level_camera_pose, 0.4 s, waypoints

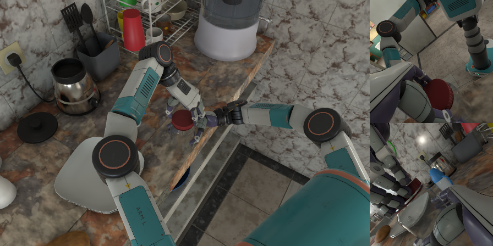R 18 818 596, -60 16 -79, -80 0 61, 80, tips 16 1 123, 22 99 121, 5 92 123, -12 94 120, -28 90 104. L 23 736 601, -2 100 2, -90 -3 43, 66, tips 26 -6 123, 18 -89 122, 2 -85 123, -12 -76 119, -27 -80 107. Camera 886, 3 79 62, 100 -4 0
R504705399440516421420500561080t500500500i500500500m500500500r500500500l500500500 L506684400498600502410497543066t500500500i500500500m500500500r500500500l500500500

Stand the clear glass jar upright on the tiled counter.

R505705400443516419418501558092t499492498i499505499m499510500r500508500l500507497 L506683400498600501407498537079t493507499i502493499m502490500r500486500l500491497
